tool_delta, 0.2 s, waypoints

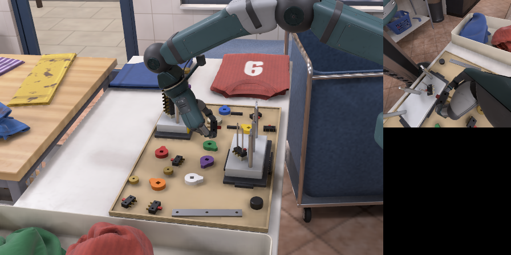R 21 656 1092, 54 71 46, 2 53 -85, 20, tips 15 22 124, 15 71 125, 6 45 63. Base. Camera 805, -3 52 86, 100 5 0

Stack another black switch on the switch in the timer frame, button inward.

R539495507494494451485t501509498i501490498m500500500 B500500500
